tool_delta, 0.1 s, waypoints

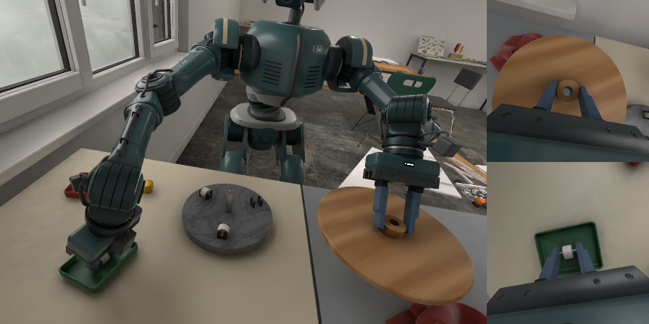R -216 439 307, -32 94 12, 36 0 93, 31. L 309 301 321, -8 79 -60, -99 0 14, 41. Base. Camera 460, 7 54 84, 99 -12 0

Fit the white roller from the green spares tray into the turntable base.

R505500486500500502469 L500500498500500500460 B500500500
